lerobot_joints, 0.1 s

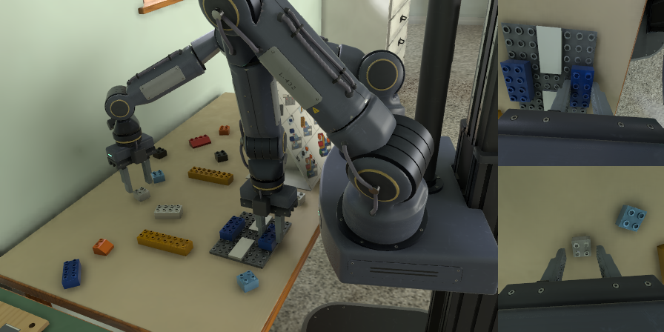R joints -10 74 4 44 -26 67 58, 650 -71 45, 0 0 -100, -58 -82 0, 48. L joints -22 45 3 135 -67 22 -15, 280 84 28, 0 0 -100, -96 28 0, 30. Torso joints 475. Base. Camera 141 847 639, 20 -85 -49, -98 -18 -7
{"right_j1.pos": -9.8, "right_j2.pos": 74.5, "right_j3.pos": 4.0, "right_j4.pos": 44.4, "right_j5.pos": -25.7, "right_j6.pos": 67.2, "right_j7.pos": 57.6, "right_grip.pos": 43, "left_j1.pos": -22.0, "left_j2.pos": 44.8, "left_j3.pos": 2.6, "left_j4.pos": 134.9, "left_j5.pos": -67.4, "left_j6.pos": 22.0, "left_j7.pos": -15.0, "left_grip.pos": 28, "t1.pos": 474.6, "forward.pos": 0.0, "left.pos": 0.0, "turn_left.pos": 0.0}

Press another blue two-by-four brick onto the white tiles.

{"right_j1.pos": -9.8, "right_j2.pos": 74.5, "right_j3.pos": 4.0, "right_j4.pos": 44.2, "right_j5.pos": -25.7, "right_j6.pos": 67.3, "right_j7.pos": 57.5, "right_grip.pos": 43, "left_j1.pos": -23.7, "left_j2.pos": 46.9, "left_j3.pos": 0.2, "left_j4.pos": 134.7, "left_j5.pos": -70.6, "left_j6.pos": 19.8, "left_j7.pos": -11.7, "left_grip.pos": 0, "t1.pos": 474.2, "forward.pos": 0.1, "left.pos": 0.1, "turn_left.pos": 0.0}
